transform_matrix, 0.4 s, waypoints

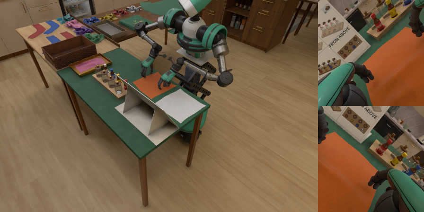R 428 -96 851, 6 1 -100, 100 6 6, 60, tips 15 10 125, 23 84 126, 6 84 125, -10 40 66, -21 39 59. L 431 103 852, 6 -2 -100, -99 16 -7, 60, tips 15 -10 124, 23 -84 125, 7 -84 125, -10 -40 66, -21 -39 60. Base. Camera 1266 962 1792, -49 -53 -69, -75 66 2
right matrix: -0.060 0.996 0.064 0.428 0.998 0.060 0.006 -0.096 0.002 0.064 -0.998 0.851; gripper: 0.060; thumb: 0.015 0.010 0.125; index: 0.023 0.084 0.126; middle: 0.006 0.084 0.125; ring: -0.010 0.040 0.066; little: -0.021 0.039 0.059
left matrix: -0.157 -0.986 0.064 0.431 -0.988 0.156 -0.016 0.103 0.006 -0.066 -0.998 0.852; gripper: 0.060; thumb: 0.015 -0.010 0.124; index: 0.023 -0.084 0.125; middle: 0.007 -0.084 0.125; ring: -0.010 -0.040 0.066; little: -0.021 -0.039 0.060
base: 0.000 0.000 0.000

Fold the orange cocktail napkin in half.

right matrix: -0.037 0.999 0.006 0.438 0.999 0.037 0.000 -0.096 0.000 0.006 -1.000 0.839; gripper: 0.061; thumb: 0.015 0.009 0.125; middle: 0.006 0.085 0.125; ring: -0.011 0.040 0.066
left matrix: -0.172 -0.985 0.010 0.450 -0.985 0.172 -0.009 0.103 0.007 -0.011 -1.000 0.840; thumb: 0.015 -0.009 0.124; ring: -0.010 -0.041 0.066; little: -0.021 -0.039 0.059
